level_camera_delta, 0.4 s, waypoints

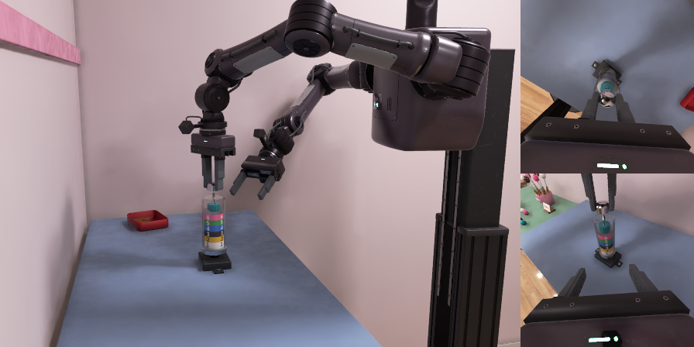R -33 295 1306, -44 57 -69, -84 0 54, 80. L -113 247 1182, 0 100 0, -73 0 68, 30. Base. Camera 452, 0 18 98, 100 -1 0

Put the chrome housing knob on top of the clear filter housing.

R500500500 L500508499500500500470 B500500500
